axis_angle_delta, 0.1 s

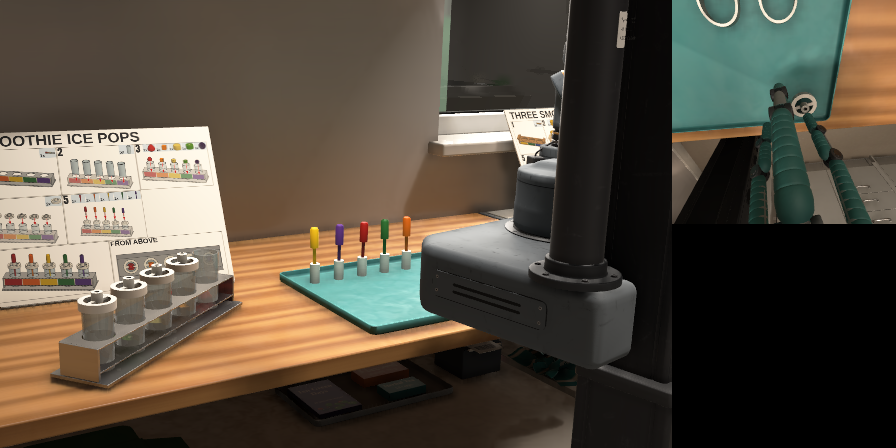R 315 -374 60, 0 2 -100, 48 -88 -2, 64. Base. Camera -497 865 445, 73 -64 -23, -65 -76 2

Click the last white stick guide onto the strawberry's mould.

position: -1.1 -2.8 -0.5; rotation: -0.59 0.12 -0.80 1.3
